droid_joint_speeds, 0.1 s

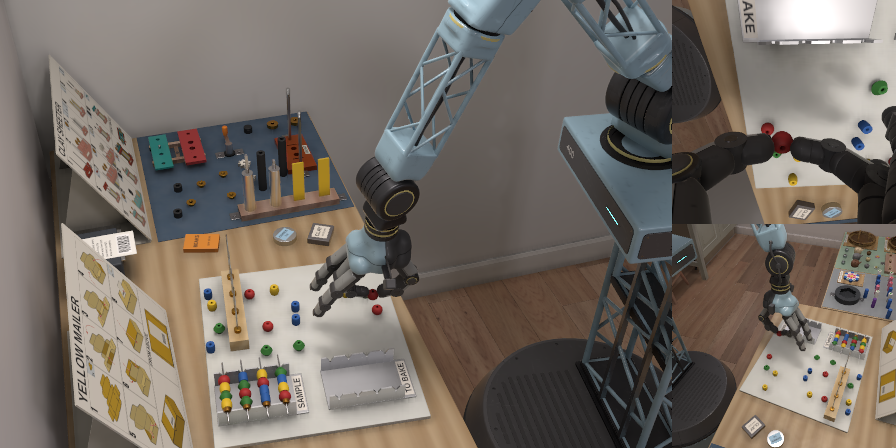R joints -25 37 -12 122 -2 21 19, 593 104 111, 4 -13 -99, 100 -4 4, 14, tips 0 -21 158, 30 102 173, 0 16 160, -30 102 173. Torso joints 585. Camera 841 1237 1228, -12 -76 -63, -99 16 0

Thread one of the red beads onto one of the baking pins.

[0.03, 0.03, -0.12, -0.52, 0.18, 0.56, 0.29, 1.00, 0.000, 0.000, 0.000, 0.000, -0.011, 0.005, 0.000, 0.000, 0.000, 0.000, -0.011, 0.005, 0.000]
